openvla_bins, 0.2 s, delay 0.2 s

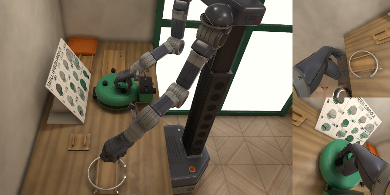R -125 -45 1436, -8 72 69, -98 -20 9, 32, tips 15 23 124, 24 70 125, 6 70 125, -10 40 66, -21 39 59. L -122 229 1027, -8 72 69, 94 -17 28, 42, tips 15 -18 124, 23 -75 126, 6 -75 125, -10 -40 66, -21 -39 60. Base. Camera 1092, 8 -72 -69

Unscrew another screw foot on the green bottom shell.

128 128 127 122 180 177 84 128 128 128 128 128 128 128 128 128 128 128 128 128 128 128 128 128 128 128 128 128 111 128 128 128 128 128 128 128 128 128 128 128 128 128 128 128 128 128 128
